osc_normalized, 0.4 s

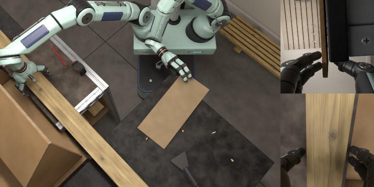R 473 -744 971, 0 0 -100, 71 -71 0, 114, tips 0 -69 177, 15 67 178, -15 67 178. L 444 25 941, 81 59 0, 0 0 -100, 26, tips 0 25 177, 15 -24 178, -15 -24 178. Camera 961 -200 2164, -34 -1 -94, 0 100 -1

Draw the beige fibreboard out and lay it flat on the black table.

[-0.032, 0.052, 0.348, 0.000, 0.000, 0.000, -0.50, 0.000, 0.000, 0.000, 0.000, 0.000, 0.000, 0.000, 0.000, 0.000, -0.274, 0.220, 0.057, 0.000, 0.000, 0.000, 0.58, 0.000, 0.006, 0.000, 0.000, -0.006, 0.000, 0.000, -0.006, 0.000]
